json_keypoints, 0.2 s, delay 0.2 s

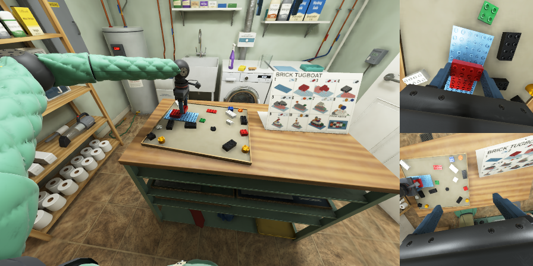R 788 -208 487, 0 0 -100, 0 -100 0, 110. L 818 153 74, 0 0 -100, -99 14 0, 62. Camera 149 6 469, 75 6 -65, 8 -100 0
{"right": {"points": [787.9, -208.3, 607.3, 787.6, -143.4, 487.3, 787.6, -273.4, 487.4]}, "left": {"points": [818.3, 153.2, 194.4, 777.3, 158.8, 74.5, 858.9, 147.7, 74.3]}}

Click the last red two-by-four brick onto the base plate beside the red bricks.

{"right": {"points": [787.7, -208.3, 607.3, 787.6, -143.5, 487.2, 787.5, -273.5, 487.4]}, "left": {"points": [818.4, 153.2, 178.5, 782.3, 158.2, 58.5, 854.2, 148.3, 58.4]}}
